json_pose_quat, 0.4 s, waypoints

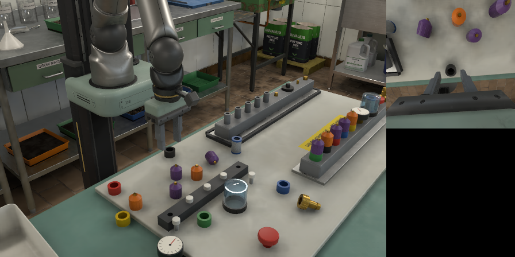R 475 -155 55, 0 0 -100, 0 -100 0, 45. Camera 1079 -722 542, -59 65 -48, 74 68 0
{"arm": {"position": [0.475, -0.155, 0.055], "rotation": [0.000, -1.000, 0.000, 0.000], "gripper": 0.045}}

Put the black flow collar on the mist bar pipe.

{"arm": {"position": [0.476, -0.155, 0.029]}}
